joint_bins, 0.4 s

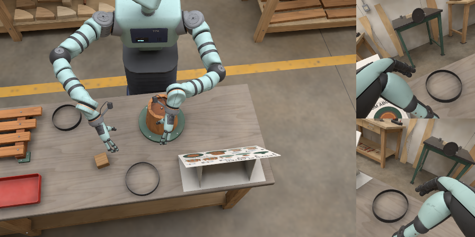R joints 100 60 -81 72 118 -55 53, 672 -165 1073, -5 44 -90, 100 7 -2, 81, tips 12 -10 103, 18 88 105, 3 90 105. L joints 84 36 -45 81 80 -90 101, 649 32 1073, 6 -44 -89, -99 -17 2, 81, tips 12 10 103, 18 -89 104, 3 -90 105. Torso joints 226. Base. Camera 1233 18 2381, -45 7 -89, 6 100 4

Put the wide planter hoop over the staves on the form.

115 134 166 142 105 106 148 255 128 128 128 128 128 128 128 128 128 131 132 134 141 129 116 137 255 128 128 128 128 128 128 128 128 128 99 128 128 128
